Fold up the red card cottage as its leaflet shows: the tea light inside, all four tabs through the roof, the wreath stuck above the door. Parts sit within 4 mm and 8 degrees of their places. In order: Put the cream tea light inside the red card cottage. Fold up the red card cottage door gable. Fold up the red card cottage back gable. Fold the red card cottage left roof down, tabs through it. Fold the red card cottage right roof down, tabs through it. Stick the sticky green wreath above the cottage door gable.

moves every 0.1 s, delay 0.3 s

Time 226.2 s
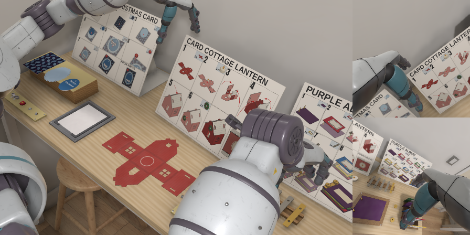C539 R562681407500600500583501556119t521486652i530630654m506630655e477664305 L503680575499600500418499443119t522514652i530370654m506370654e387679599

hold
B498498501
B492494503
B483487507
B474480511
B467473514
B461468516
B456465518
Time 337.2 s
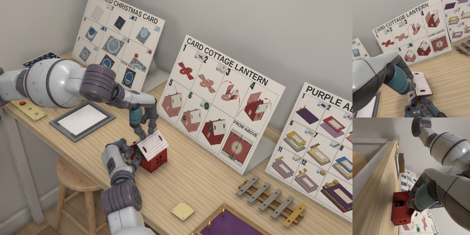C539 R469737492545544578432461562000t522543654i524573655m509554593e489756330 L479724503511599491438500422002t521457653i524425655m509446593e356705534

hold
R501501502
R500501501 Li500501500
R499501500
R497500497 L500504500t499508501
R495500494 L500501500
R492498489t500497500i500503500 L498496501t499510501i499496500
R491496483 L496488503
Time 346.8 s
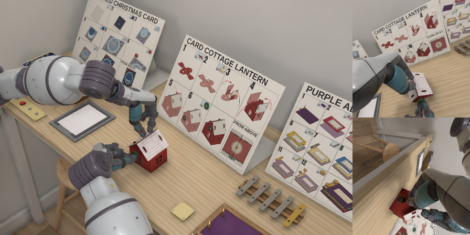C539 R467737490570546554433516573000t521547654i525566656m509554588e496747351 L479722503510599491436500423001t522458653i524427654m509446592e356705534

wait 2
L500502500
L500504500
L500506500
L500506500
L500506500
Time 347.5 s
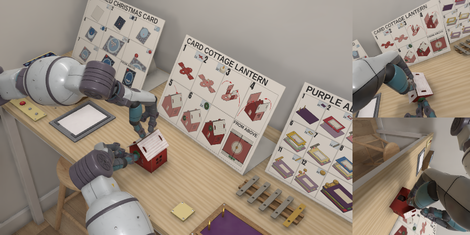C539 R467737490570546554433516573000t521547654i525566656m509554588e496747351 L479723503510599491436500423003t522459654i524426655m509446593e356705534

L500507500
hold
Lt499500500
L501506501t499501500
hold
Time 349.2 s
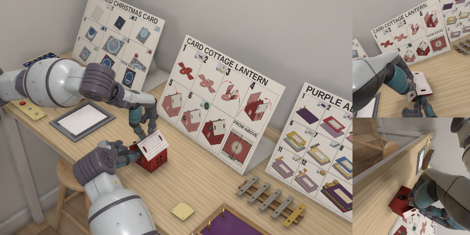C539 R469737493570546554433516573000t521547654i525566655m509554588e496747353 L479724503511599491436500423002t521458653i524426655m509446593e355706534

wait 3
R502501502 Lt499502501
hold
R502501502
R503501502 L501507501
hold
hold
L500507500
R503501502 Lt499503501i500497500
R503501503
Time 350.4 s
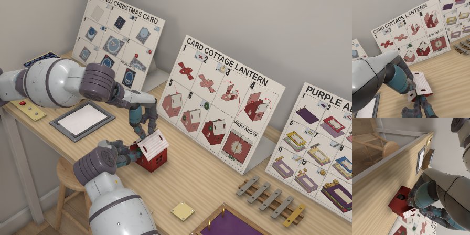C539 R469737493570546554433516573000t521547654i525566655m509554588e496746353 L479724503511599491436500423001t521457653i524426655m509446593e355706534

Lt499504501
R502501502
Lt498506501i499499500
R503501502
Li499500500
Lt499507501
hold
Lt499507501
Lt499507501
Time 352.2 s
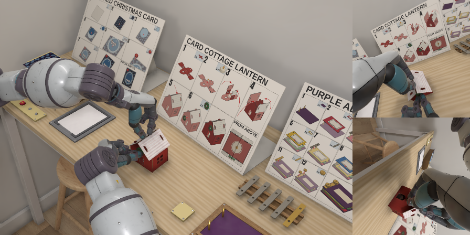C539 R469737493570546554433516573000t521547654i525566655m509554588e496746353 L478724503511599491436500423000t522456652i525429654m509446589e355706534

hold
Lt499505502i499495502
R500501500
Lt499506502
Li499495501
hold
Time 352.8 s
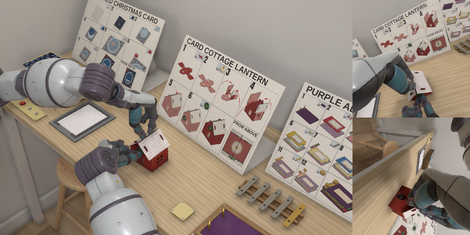C539 R469737493570546554433516573000t521547654i525566656m509554588e496746353 L479724503511599491436500423000t522456653i524427655m509446593e355706534

Lt499506501i499495501
Lt499507501
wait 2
Li499496500
hold
R501501501
Li499498500
hold
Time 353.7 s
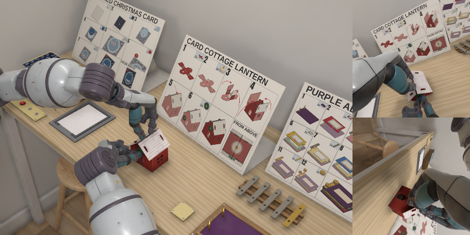C539 R469737493570546554433516573000t521547654i525566656m509554588e496746353 L479724503511599491436500423004t521459653i524424655m509445593e355706534

Li500499500
Li500500501
R500501500
Lt500504500
Lt500503500i499500500
hold
Lt500501501
Li499500500
Li500500499
R499501499 Lt500501500
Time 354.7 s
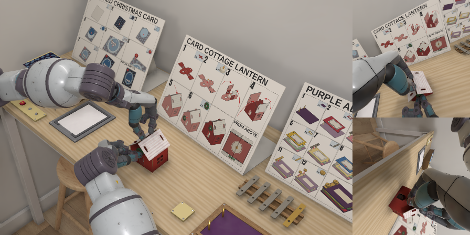C539 R469737493570546554433516573000t521547654i525566656m509554588e496746353 L479724503511599491436500423005t521460653i524424655m509445593e355706534

R498501497 Lt500501500i500501500
R497501496 Lt500501500
R497500497
R499501499 Lt499500500
R502501502
R504501504
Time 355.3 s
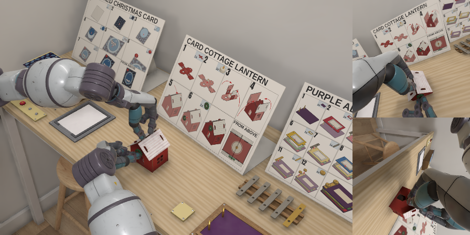C539 R468737491570546554433516573000t521547654i525566656m509554588e496747352 L479724503511599491436500423004t521460653i524426655m509445593e355706534

R505500505
R504501505
R503501504500499500500 Lt499499500
R502501503
R503500502500499500500
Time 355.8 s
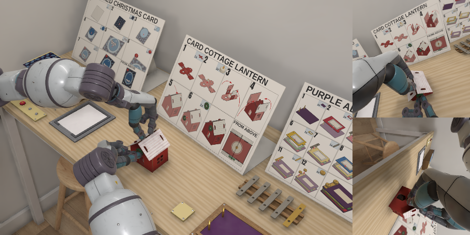C539 R469737493570546554433516573000t521547654i525566656m509554588e496746353 L479724503511599491436500423003t521459653i524426655m509445593e355706534

Li500500499
hold
Lt499499500
hold
Lt500500501i500500501
Rm500500499
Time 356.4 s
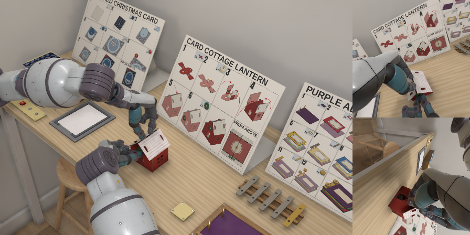C539 R469737493570546555432516572000t521547654i525566656m509554588e496746353 L478724503510599490436499423002t521458653i524426654m509445593e355706534

R501501502500499500500t500501499i500500499m500500501
R500501503t500496500i499506500m500500504 L501507501
R500501503500498500500t500495500i499509500m500500506
R500501503t500495500i499510500 Lt500501500
R500501502t500496500i499506500
R500501502t499496500i499502500 Lt499502500
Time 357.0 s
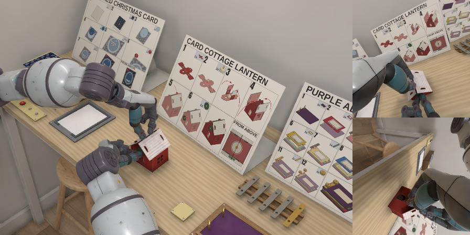C539 R469737494569546556431516571000t522544654i525570655m509554591e496746353 L478724503510599490436499423001t521457654i524426655m509445593e355706534

Rt499497499
Ri500499500 Lt499502500
hold
Rt499499500
Lt499501500i499499500
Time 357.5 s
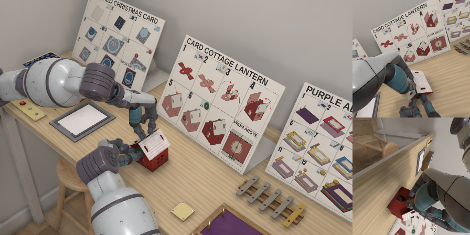C539 R469737494568546557431516570004t522540653i524576655m509554593e496746353 L479724503511599491436500423002t521458653i524426655m509445593e355706534

R501501501
R501501502t499500501
Li499498500
Rt499501501
R502501501500499500500
hold
Rt499502500
R499502499 Lt500502501i500499500
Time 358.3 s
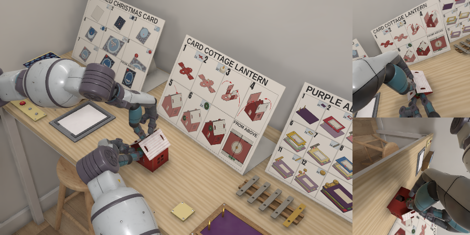C539 R469737495568546557431516570004t521540654i524575655m509554593e496746353 L479724503511599491436500423002t521458653i524425655m509445593e355706534

R492502490
R485500480t500501499
R483496472 Lt499502500
R485493470t501499500 L501506500
R491492473 Lt499503500
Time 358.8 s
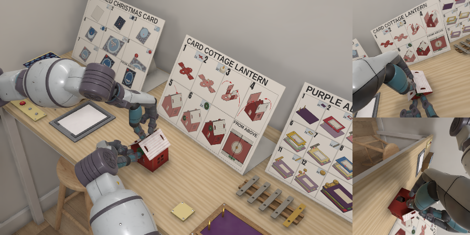C539 R465737489568546557430516570002t521542653i524575655m509554593e496746350 L479724503511599490436499423002t522458653i524425655m509445593e355706534

R495491479
R499495488
Li500500501
L500507500t499502501
hold
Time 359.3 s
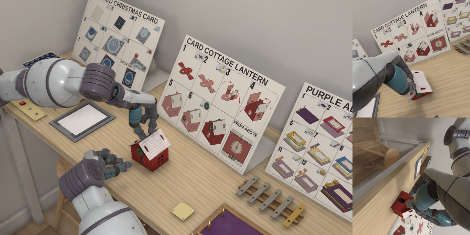C539 R461733478568546557430516570003t521541654i524575655m509554593e497745343 L479724503511599491436500423003t522458653i524425655m509445593e355706534

hold
L501506500
L501505500
L501501500
L500497500
L498490502t499504500i499496499
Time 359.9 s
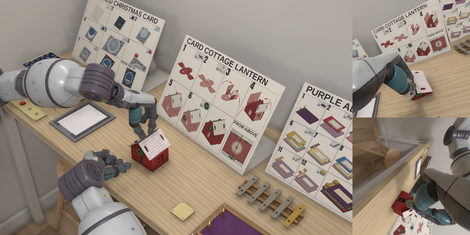C539 R461733478568546557430516570003t521541654i524575655m509554593e497745343 L479724503511599491436500423002t522459653i524426655m509445593e355706534

L496482504t499500500i500499499
L492476508t500501500i499497500
L489473510t501500500
L487472512t501504500i499496500e490484505
L488474511t501500500i500499500e490483505
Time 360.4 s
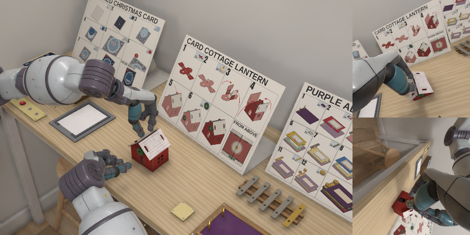C539 R461733479568546557430516570003t521541654i524575655m509554593e497745343 L477718505511599491436500423006t520461654i524424655m509445593e355703535

L490479509t500502500i500498500
L493485506t500505500i499495500
L496493503t500509500i499492500
Lt500509500i499492500
L500500500
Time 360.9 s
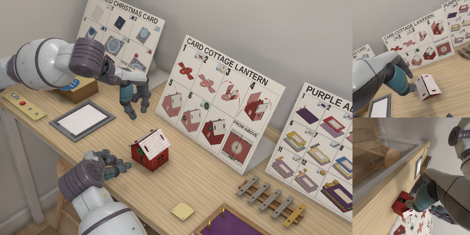C539 R461733479568546557430516570003t521541654i524575655m509554593e497745343 L472707510511599491436500423009t521463654i523421655m509445593e351697537

hold
hold
hold
hold
hold
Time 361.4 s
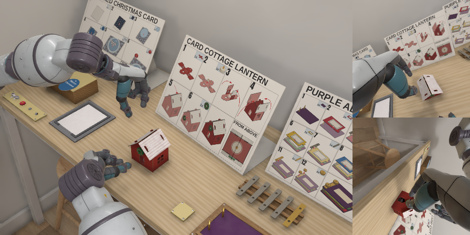C539 R461733479568546557430516570003t521541654i524575655m509554593e497745343 L472706510510599491436500423023t521472654i522412655m509445593e350697537

hold
hold
hold
hold
hold
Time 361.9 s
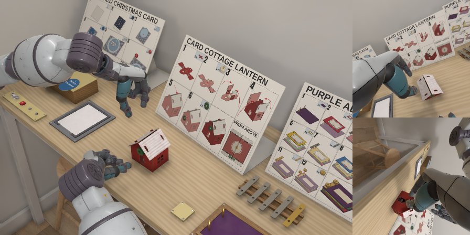C539 R461733479568546557430516570003t521541654i524575655m509554593e497745343 L472706510510599491436500423023t521472654i522412655m509445593e350697537

hold
hold
hold
hold
hold
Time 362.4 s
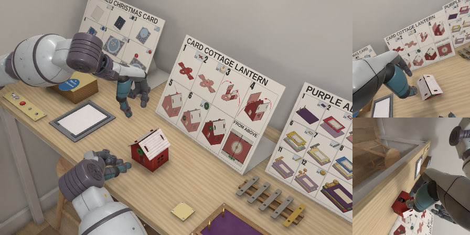C539 R461733479568546557430516570003t521541654i524575655m509554593e497745343 L472706510510599491436500423023t521472654i522412655m509445593e350697537

done
